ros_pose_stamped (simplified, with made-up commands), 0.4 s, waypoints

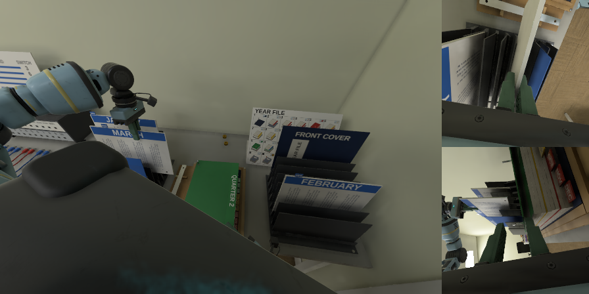R 278 110 89, 29 95 -6, 4 -8 -100, 30. L 333 535 292, -15 -6 -99, -91 -38 16, 5. Base. Head 30 45. Camera 103 41 680, 61 35 -71, 50 -87 0
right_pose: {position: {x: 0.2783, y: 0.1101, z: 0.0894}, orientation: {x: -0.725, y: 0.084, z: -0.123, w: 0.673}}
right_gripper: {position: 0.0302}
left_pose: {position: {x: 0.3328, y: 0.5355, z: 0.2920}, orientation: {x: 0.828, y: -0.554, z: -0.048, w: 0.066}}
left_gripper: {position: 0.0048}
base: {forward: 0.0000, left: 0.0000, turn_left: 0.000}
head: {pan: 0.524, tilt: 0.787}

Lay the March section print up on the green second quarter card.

right_pose: {position: {x: 0.2979, y: 0.0966, z: 0.1506}, orientation: {x: -0.727, y: -0.031, z: -0.227, w: 0.647}}
left_pose: {position: {x: 0.3885, y: 0.4036, z: 0.3047}, orientation: {x: 0.828, y: -0.554, z: -0.045, w: 0.068}}
left_gripper: {position: 0.0005}
